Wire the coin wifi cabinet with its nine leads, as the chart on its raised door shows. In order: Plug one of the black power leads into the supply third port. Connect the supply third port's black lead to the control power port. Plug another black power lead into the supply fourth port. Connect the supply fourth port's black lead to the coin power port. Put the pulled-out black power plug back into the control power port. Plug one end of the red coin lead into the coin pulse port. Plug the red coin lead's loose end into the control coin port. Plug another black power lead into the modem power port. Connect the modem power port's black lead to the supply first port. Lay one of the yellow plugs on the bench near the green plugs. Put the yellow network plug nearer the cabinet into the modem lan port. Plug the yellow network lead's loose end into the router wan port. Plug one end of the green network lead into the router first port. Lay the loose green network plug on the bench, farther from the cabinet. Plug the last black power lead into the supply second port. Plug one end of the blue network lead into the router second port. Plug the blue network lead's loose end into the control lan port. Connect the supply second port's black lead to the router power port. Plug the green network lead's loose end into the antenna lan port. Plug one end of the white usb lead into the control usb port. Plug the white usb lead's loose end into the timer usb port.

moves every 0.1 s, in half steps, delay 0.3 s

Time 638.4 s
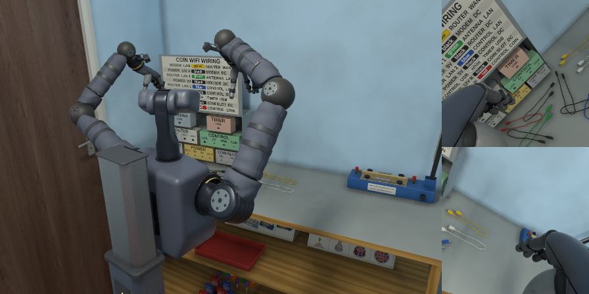C520 R518573590500600500565500576096t515488623i521606624m504606625r487607622l472604602e539557507 L425585651500600500435500424096t515512623i521394624m504394625r487393622l472396602e362593602

hold
R500496500 L500496500
R500484500e500484500 L500484500e500484500
R500468500e501468498 L500468500e500468500
R500456497e500458500 L500454497e500456500
R500448497e496456502 L500446497e504450498
R501450498e496456502 L501450498e501452498
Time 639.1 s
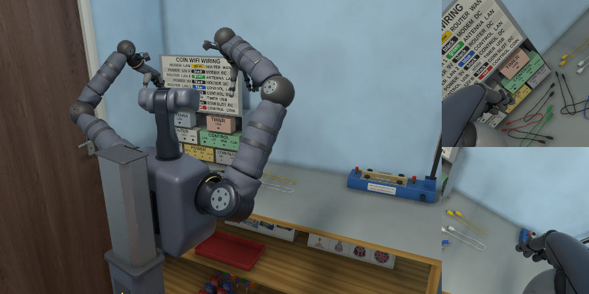C520 R518569590500600500565500576096t515488623i521606624m504606625r487607622l472604602e539554507 L425581651500600500435500424096t515512623i521394624m504394625r487393622l472396602e362589602

R500454500e497458500 L500456500e501456498
R500460500e500460500 L500460500e500460500
R500462500e500460500 L500462500e500460500
R500462500e500460500 L500462500e500460500
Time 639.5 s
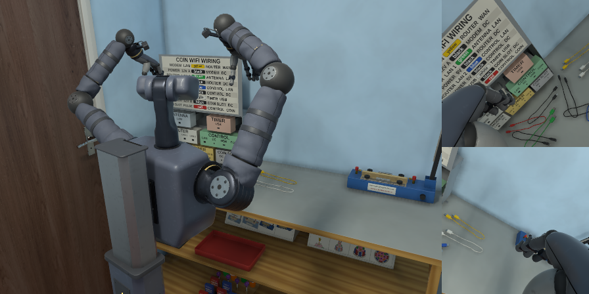C520 R518559590500600500565500576096t515488623i521606624m504606625r487607622l472604602e539545507 L425571651500600500435500424096t515512623i521394624m504394625r487393622l472396602e363579602

R500462500e500460500 L500460500e500462500
R500460500e502460501 L500460500e499462502
R500464500e504460498 L500466500e497464503
R500476500e508464497 L500476500e495474503
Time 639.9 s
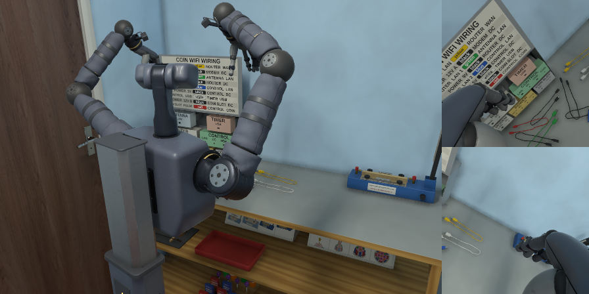C520 R518551590500600500565500576096t515488623i521606624m504606625r487607622l472604602e538536507 L425562651500600500435500424096t515512623i521394624m504394625r487393622l472396602e363570602

R501490498
hold
hold
hold
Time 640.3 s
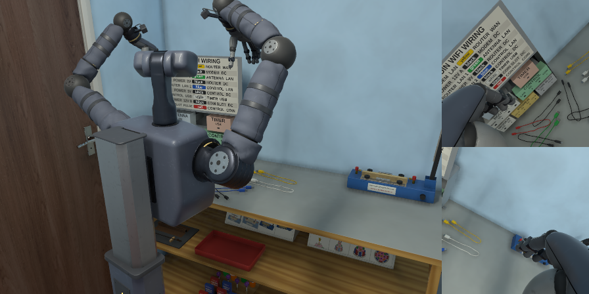C520 R518545590500600500565500576096t515488623i521606624m504606625r487607622l472604602e540529507 L425557651500600500435500424096t515512623i521394624m504394625r487393622l472396602e362565603

L501498498
hold
Ri499500500m500491500r500498500
Ri497500500m500470494r500475500l501490505
R500500500i495500500m501447474r501445484l504460505
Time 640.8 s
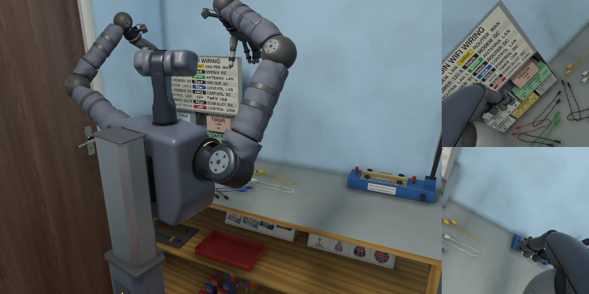C520 R518545590500600500565500576096t515488623i521606624m504606625r487607622l472604602e540530507 L425557651500600500435500424096t515512623i521394624m504394625r487393622l472396602e362565603

Ri495500500m502450453r502441459l507438483
Rm502471457r502463446l506449456
Rm501491476r501488463l503476456
Rm500499493r501499485l500498474
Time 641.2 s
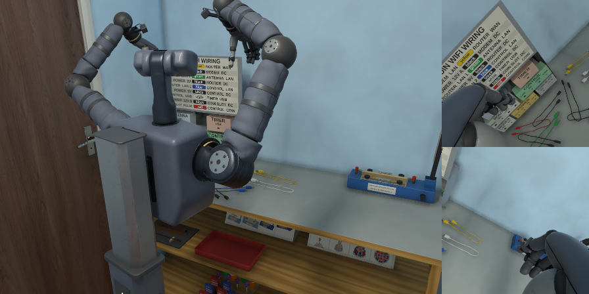C520 R518545590500600500565500576076t515488623i516605624m505552599r488552605l476562606e540529507 L425557651500600500435500424096t515512623i521394624m504394625r487393622l472396602e362565603

Rr501500496l500500494
Rm500500499l501500498
Rr500500499l501500498
R500500500l501500498
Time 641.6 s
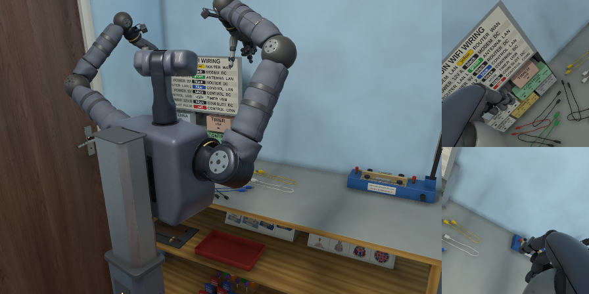C520 R518545590500600500565500576072t515488623i515605624m506544575r490540567l478538562e540529507 L425557651500600500435500424096t515512623i521394624m504394625r487393622l472396602e362565603

R496506505500500506500l500501499
R494514510502498513500
R490522518506496521500
R486528522506498529500e527518502
R481536528507498538500e530522505
R474538530507498546500e540530506
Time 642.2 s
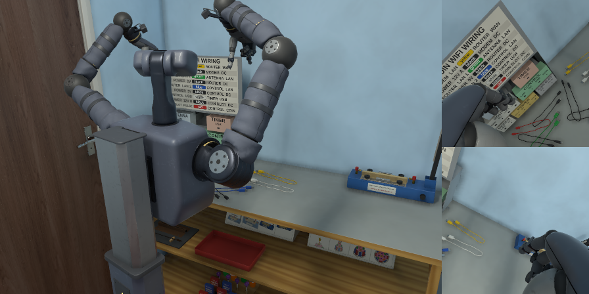C520 R517547592494600501564503577072t515488623i515605624m506544574r490540566l479539560e542531508 L425557651500600500435500424096t515512623i521394624m504394625r487393622l472396602e362565602

R468538531508502558500e549538508
R464538529506504566500e554544508
R462534528504508575500e559552506
R464524527502512584500e560558504
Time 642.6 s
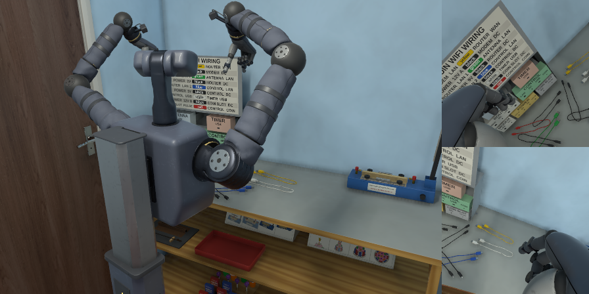C520 R509556599459591507559521578072t515488623i515605624m506544574r490540566l479539560e550537510 L425557651500600500435500424096t515512623i521394624m504394625r487393622l472396602e362565602

R469514523497518592500e561566500
R479504521493524600500e564574497
R493496523486528607500e562582493
R516492524479530612500e559588490
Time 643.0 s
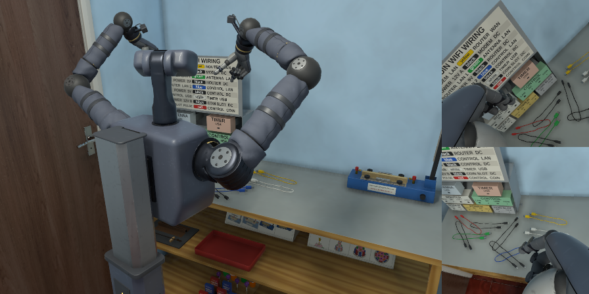C520 R501560604420559512547547575072t515488623i515605624m506544574r490540566l479539560e562549511 L425557651500600500435500424096t515512623i521394624m504394625r487393622l472396602e362565602

R540492527473534617500e556594485
R566500528464538620500e551592475
R589516529460540622500
R611536528456542624500
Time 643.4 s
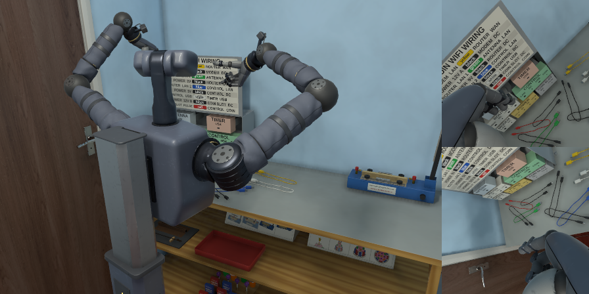C520 R500556610405489529509579560072t515488623i515605624m506544574r490540566l479539560e575567509 L425557651500600500435500424096t515512623i521394624m504394625r487393622l472396602e362565602

R628562524452542622500
R637592516449544620500
R636622505447546619500
R630648488448548614500
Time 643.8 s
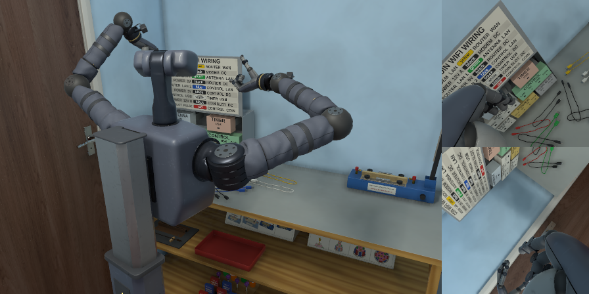C520 R522559618457437565450576541072t515488623i515605624m506544574r490540566l479539560e583587502 L425557651500600500435500424096t515512623i521394624m504394625r487393622l472396602e362565602

R617666469448550609500
R601670450453550600500
R586658434461550585500
R571636424467548569500
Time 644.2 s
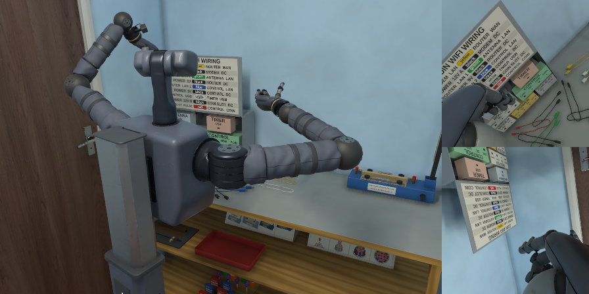C520 R554588619533464588415530544072t515488623i515605624m506544574r490540566l479539560e586604490 L425557651500600500435500424096t515512623i521394624m504394625r487393622l472396602e362565602

R555618418469544557500e492544440
R542608415471540549500e489540443
R531600416473538543500e488534447
R524590418476536537500e487526454
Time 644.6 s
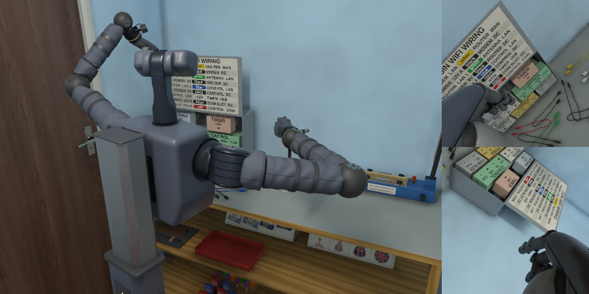C520 R573622604567520571428497569072t515488623i515605624m506544574r490540566l479539560e585616477 L425557651500600500435500424096t515512623i521394624m504394625r487393622l472396602e362565602

R516578424478532531500e489518458
R508566430479526527500e489514464
R504552437482522521500e489510470
R503542447484518515500e491506477
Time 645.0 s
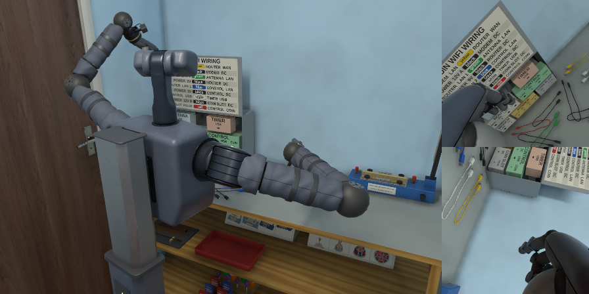C520 R579645584572553545451493587072t515488623i515605624m506544574r490540566l479539560e582622466 L425557651500600500435500424096t515512623i521394624m504394625r487393622l472396602e362565602

R500530460487514512500e495504485
R500520473492510509500
R499510486496506505500
hold
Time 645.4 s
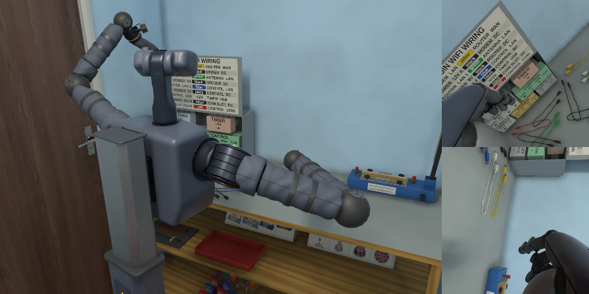C520 R580656571569568527465498594072t515488623i515605624m506544574r490540566l479539560e580624460 L425557651500600500435500424096t515512623i521394624m504394625r487393622l472396602e362565602

hold
hold
hold
hold
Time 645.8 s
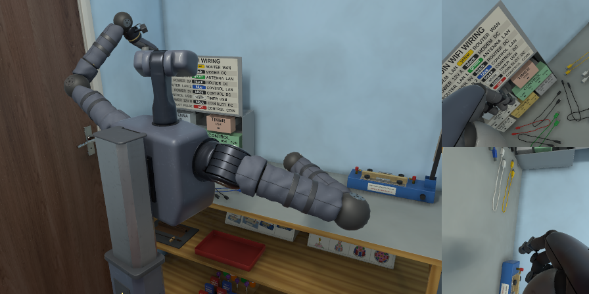C520 R580658568567571522469500595072t515488623i515605624m506544574r490540566l479539560e580624459 L425557651500600500435500424096t515512623i521394624m504394625r487393622l472396602e362565602

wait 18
L502500501
L506498505504500498500
L511496512508500497500
L517496517510498495500
L521494521512498495500e501494496
L526492525517500493500e500492494
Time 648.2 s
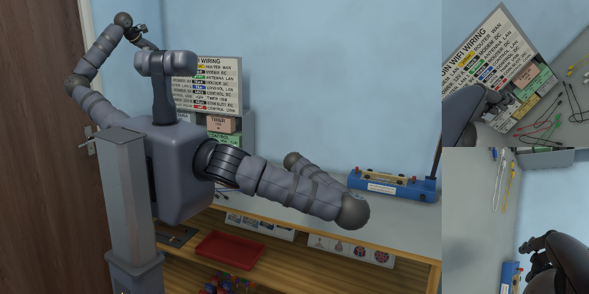C520 R580658568567571522469500595072t515488623i515605624m506544574r490540566l479539560e580624459 L426556652501600503435503424096t515512623i521394624m504394625r487393622l472396602e362565603

L530488529521500491500e500492494
L535488533522500490500e501492496
L538486536525502490500e503492497
L542482537529502488500e503492497
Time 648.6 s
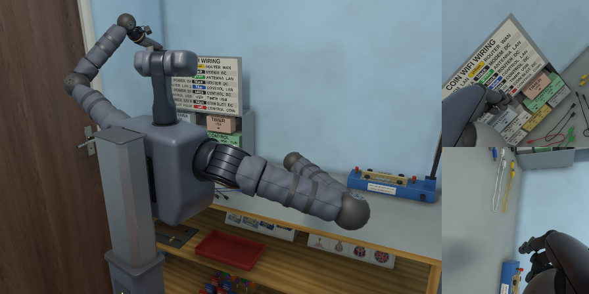C520 R580658568567571522469500595072t515488623i515605624m506544574r490540566l479539560e580624459 L432555658506599514436515425096t515512623i521394624m504394625r487393622l472396602e362563602

L545478537532504488500e501492496
L546476535533506486500e501492496
L549474532536508486500e501490493
L553472527539510486500e501490493
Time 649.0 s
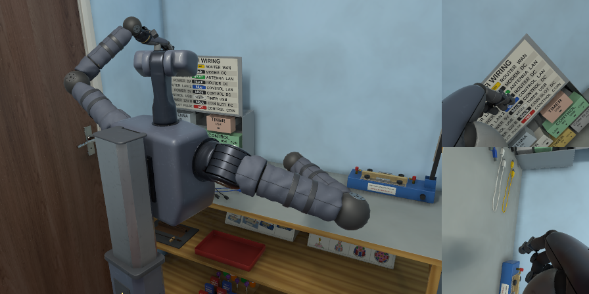C520 R580658568567571522469500595072t515488623i515605624m506544574r490540566l479539560e580624459 L441551667514593534437534431096t515512623i521394624m504394625r487393622l472396602e363561601

L555470522540514487500e502490494
L556468514540518487500e502490494
L556470506542520486500e502490491
R500500500 L554470496542522486500e501490490
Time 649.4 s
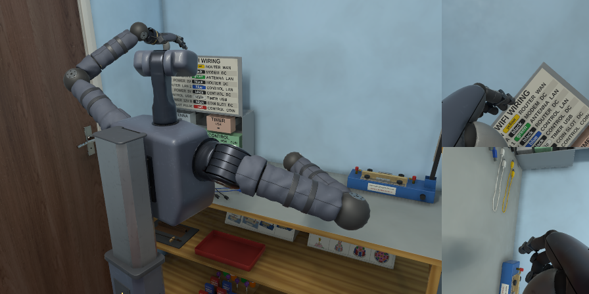C520 R580658568567571522469500595072t515488623i515605624m506544574r490540566l479539560e580624459 L453544674525579556436557449096t515512623i521394624m504394625r487393622l472396602e364558599

L553470488540524484500e502488491
L547466483535526481500e502486491
L535462481529528475500e502488491
L521454481522530469500e502488491
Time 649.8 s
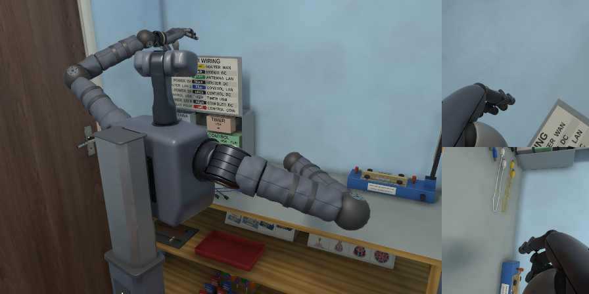C520 R580658568567571522469500595072t515488623i515605624m506544574r490540566l479539560e580624459 L465537674542556571437574479096t515512623i521394624m504394625r487393622l472396602e365555597

L510448479513532466500e502488491
L498450475506536468500e502488491
L492458467501542474500e502490491
L489472458497546482500e505490491
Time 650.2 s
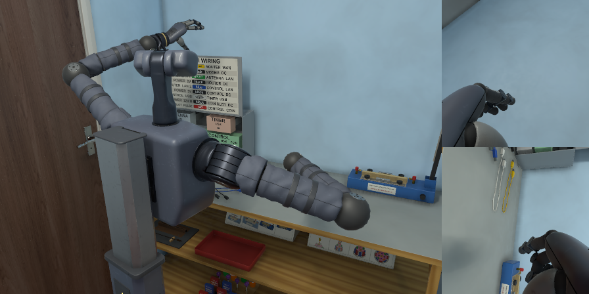C520 R580658568567571522469500595072t515488623i515605624m506544574r490540566l479539560e580624459 L472526670567533567452588504096t515512623i521394624m504394625r487393622l472396602e365552595

L487488454494548492500e505488491
L482504450490548502500e505488491
L478516449488548511500e502490491
L472528449484546518500e505488491
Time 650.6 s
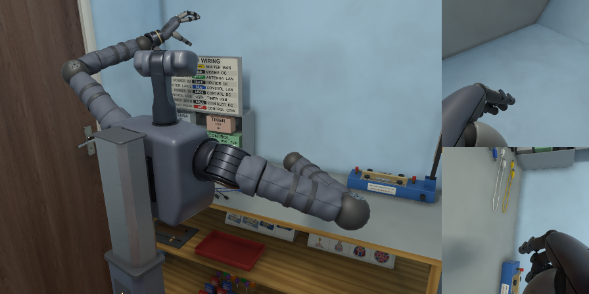C520 R580658568567571522469500595072t515488623i515605624m506544574r490540566l479539560e580624459 L470520660588523541468593516096t515512623i521394624m504394625r487393622l472396602e366550593

L468536454480542523500e505488491
L466542457478538528500e504490493
L462542462477534533500e504490493
L458542466477528533500e504490493
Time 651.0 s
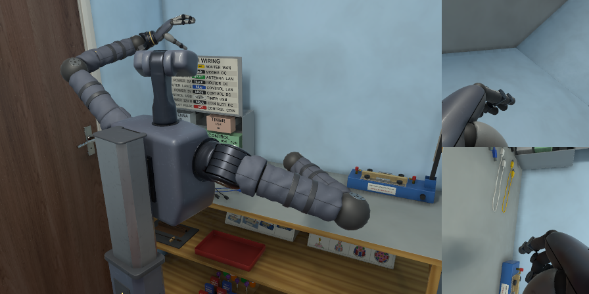C520 R580658568567571522469500595072t515488623i515605624m506544574r490540566l479539560e580624459 L465526649593536507463591517096t515512623i521394624m504394625r487393622l472396602e366548591

L458542469477524533500e504492493
L458538472478520534500e505492494
L460532476480516533500e504492495
L463526481482512527500e504494495
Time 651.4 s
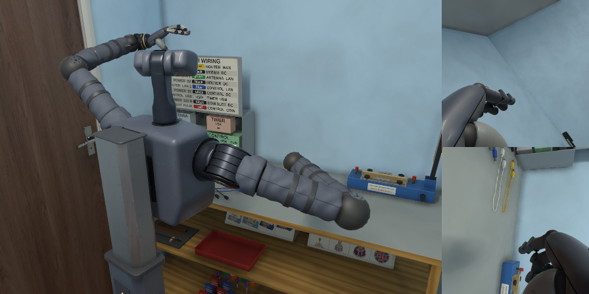C520 R580658568567571522469500595072t515488623i515605624m506544574r490540566l479539560e580624459 L456536640581556481445583512096t515512623i521394624m504394625r487393622l472396602e367546589

L469522484485510524500e503496497
L475518489487508521500
L481512491490506515500
L488508495495504509500
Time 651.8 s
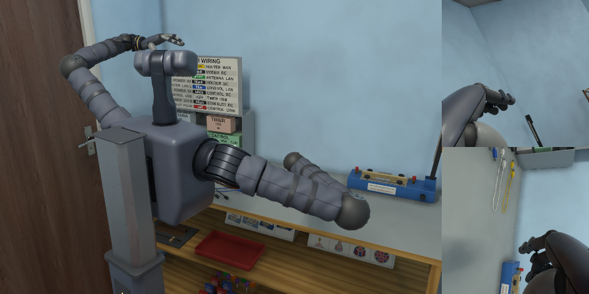C520 R580658568567571522469500595072t515488623i515605624m506544574r490540566l479539560e580624459 L447543635565567465430571507096t515512623i521394624m504394625r487393622l472396602e367545588

L495502496
L498500499499500502500
L500500500
hold
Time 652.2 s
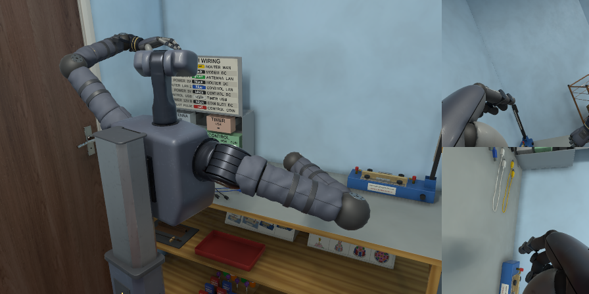C520 R580658568567571522469500595072t515488623i515605624m506544574r490540566l479539560e580624459 L444545634559570460425566506096t515512623i521394624m504394625r487393622l472396602e368544588

hold
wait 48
L490504499499500492500
L479508500499502483500
L470516501497504473500
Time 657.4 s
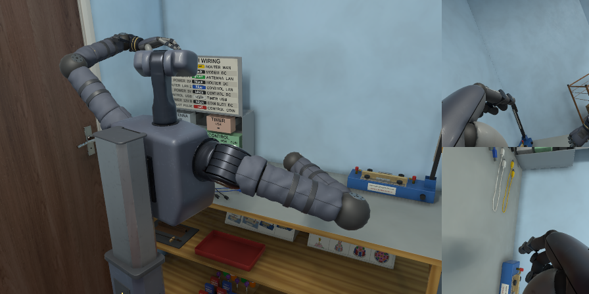C520 R580658568567571522469500595072t515488623i515605624m506544574r490540566l479539560e580624459 L444545634559570460425566506096t515512623i521394624m504394625r487393622l472396602e368544588

L469520502496506468500
L475524502496510465500
L483524498496512465500
L491522495493514465500
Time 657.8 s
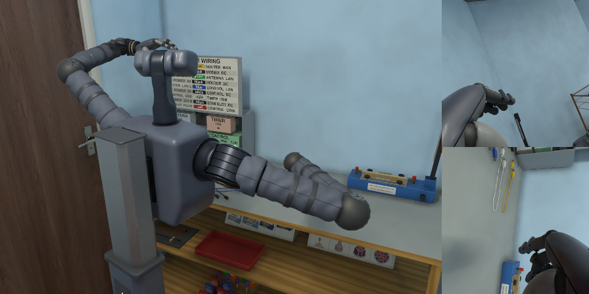C520 R580658568567571522469500595072t515488623i515605624m506544574r490540566l479539560e580624459 L440547633567560458435576506096t515512623i521394624m504394625r487393622l472396602e360554590

L495522493493516465500
L495522496495518466500
L496522499492518467500
L497522497491518468500
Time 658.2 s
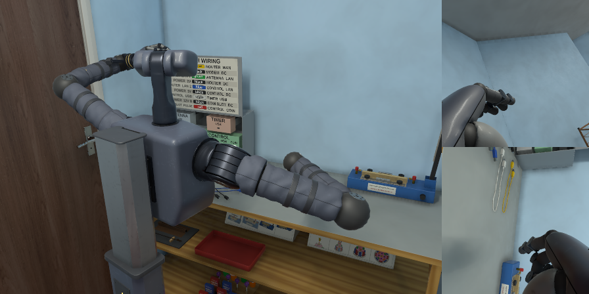C520 R580658568567571522469500595072t515488623i515605624m506544574r490540566l479539560e580624459 L437551633577539449458591507096t515512623i521394624m504394625r487393622l472396602e355568595

L498522496492518467500
L501520496494520468500
L507522495494522471500
L517522493495524472500
